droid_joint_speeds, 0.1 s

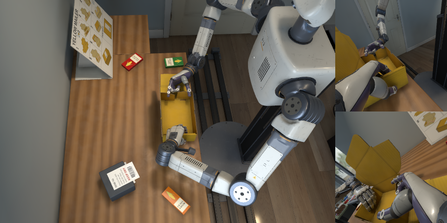R joints 32 56 -95 99 63 38 67, 397 -99 75, 4 99 -13, 100 -4 1, 60, tips 20 -4 124, 17 97 126, 6 44 73, -10 40 65, -22 39 58. L joints 31 35 -51 83 101 -81 -67, 387 112 34, -40 -16 -90, 14 96 -23, 25, tips 15 -33 125, 20 -73 125, 4 -73 126, -13 -71 122, -27 -67 110. Torso joints 764. Camera 568 620 1256, -8 -47 -88, -100 8 5

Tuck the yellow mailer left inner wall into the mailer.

[0.00, 0.00, 0.00, 0.00, 0.00, 0.00, 0.00, 0.39, 0.000, 0.000, 0.000, 0.000, 0.000, 0.000, 0.000, 0.000, 0.000, 0.000, 0.000, 0.000, 0.000, 0.000, 0.000, -0.08, 0.00, 0.08, -0.06, 0.11, 0.04, -0.13, 0.94, 0.019, -0.145, -0.059, -0.002, 0.078, -0.020, 0.000, 0.040, -0.010, 0.000, 0.020, 0.000, 0.000, 0.000, 0.000, 0.000]
